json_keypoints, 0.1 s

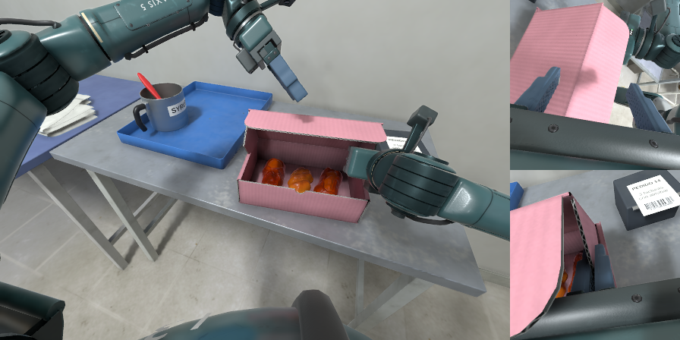R 509 -125 136, 87 -1 -50, -3 -100 -3, 2. L 504 37 262, -20 -70 -68, -91 -12 40, 85. Base. Camera 110 19 428, 72 17 -68, 23 -97 0
{"right": {"points": [405.4, -123.8, 195.8, 509.7, -114.0, 136.2, 509.0, -136.5, 135.6]}, "left": {"points": [528.1, 120.7, 343.6, 455.9, 30.2, 282.3, 551.3, 42.9, 240.8]}, "base": [0.0, 0.0, 0.000]}

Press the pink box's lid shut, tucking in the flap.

{"right": {"points": [405.8, -123.5, 195.0, 510.5, -114.0, 136.0, 509.7, -137.1, 135.4]}, "left": {"points": [560.5, 85.6, 329.3, 474.7, 4.8, 272.3, 568.1, 7.3, 224.6]}, "base": [0.0, -0.1, 0.000]}
